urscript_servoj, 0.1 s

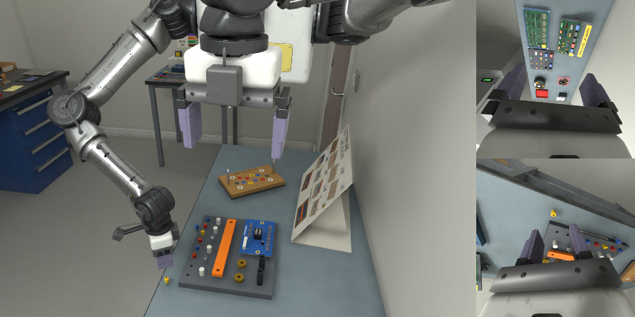R joints 48 36 -99 94 49 -62 -53, 382 -170 113, -1 0 -100, -82 -57 0, 47. L joints 110 19 -107 74 -69 86 -128, 609 90 607, 0 0 -100, 0 100 0, 94. Torso joints 747. Base. Camera 948 179 779, -84 -21 -50, -24 97 0
servoj([0.8334, 0.6257, -1.7339, 1.6471, 0.8612, -1.0857, -0.9267]) # right
rq_move(129) # right
servoj([1.9255, 0.3289, -1.8724, 1.2984, -1.1990, 1.4940, -2.2364]) # left
rq_move(0) # left
set_torso([0.747])
set_base([0.000, 0.000, 0.0000])

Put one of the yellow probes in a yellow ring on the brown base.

servoj([0.7898, 0.5845, -1.7394, 1.5391, 0.8463, -1.0224, -0.9553]) # right
rq_move(202) # right
